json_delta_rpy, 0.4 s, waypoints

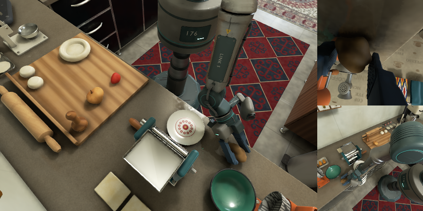R 741 76 24, 64 51 -58, -58 81 6, 54. Camera 864 -266 645, -47 7 -88, 10 100 3

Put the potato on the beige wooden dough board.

{"arm": {"position": {"x": -29.2, "y": -25.3, "z": 43.7}, "rotation": {"roll": 0.0, "pitch": 0.0, "yaw": -2.4}, "grip": 0.33}}
